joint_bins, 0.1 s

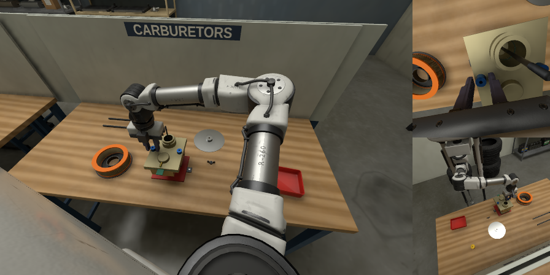R joints -2 106 -98 105 -76 78 85, 528 401 136, 0 1 -100, 34 -94 -1, 27. Torso joints 648. Base. Head 26 47. Camera 242 35 639, 61 30 -73, 44 -90 0

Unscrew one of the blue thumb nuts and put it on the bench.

128 130 126 127 130 126 170 64 127 128 128 128 128 128
